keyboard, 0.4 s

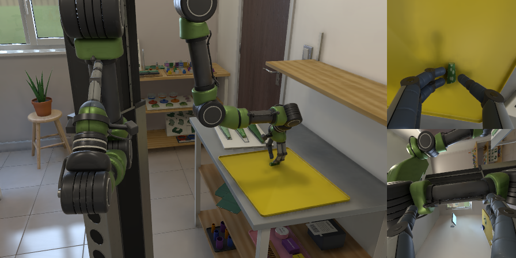R -202 227 702, -10 -14 98, -6 99 14, 126, tips 0 -75 146, 12 74 147, -12 74 147. L 357 691 1305, 0 100 0, -40 0 92, 23, tips 0 21 146, 12 -20 147, -12 -19 147. Base. Camera 1530, 0 39 92, 100 0 0

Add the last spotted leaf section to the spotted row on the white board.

L> d1 f13 x23 thumb 0 -5 0 index 0 5 0 middle 0 6 0
